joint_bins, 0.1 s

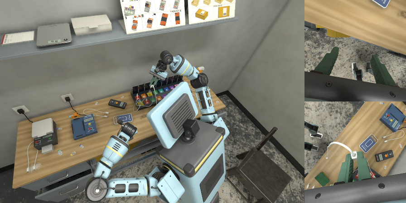R joints 154 27 -84 67 -49 97 113, 516 -99 1290, 4 49 -87, 84 45 29, 10. L joints 147 55 -93 128 101 -85 59, 429 201 1068, 30 -11 -95, -25 -97 3, 67. Torso joints 385. Base. Camera 27 444 2036, 41 -47 -78, -70 -71 6

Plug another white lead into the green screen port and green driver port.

131 130 126 126 130 133 138 1 126 116 126 129 123 136 133 160 128 128 128 128
